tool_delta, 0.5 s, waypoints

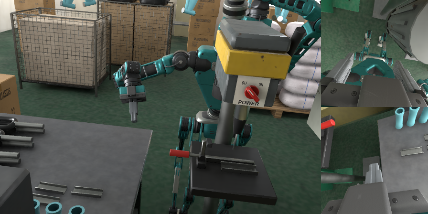R -62 485 953, 12 71 -69, -98 18 1, 0. L 370 230 1100, 0 100 0, -100 0 9, 94. Camera 525, 3 41 91, 100 -8 0

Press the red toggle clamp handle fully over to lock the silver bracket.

R598349533504514500501 L500500500
